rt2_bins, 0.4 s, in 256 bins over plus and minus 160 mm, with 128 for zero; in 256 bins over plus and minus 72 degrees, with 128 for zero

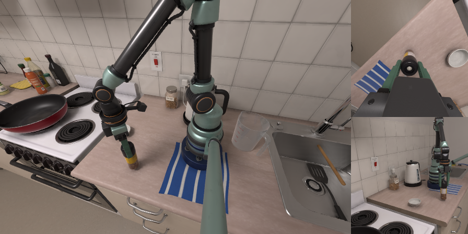R 252 151 124, 0 0 -100, 71 -70 0, 44. Camera 5 379 516, 22 -73 -64, -96 -29 0

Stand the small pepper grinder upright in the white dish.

0 157 100 158 128 128 128 146
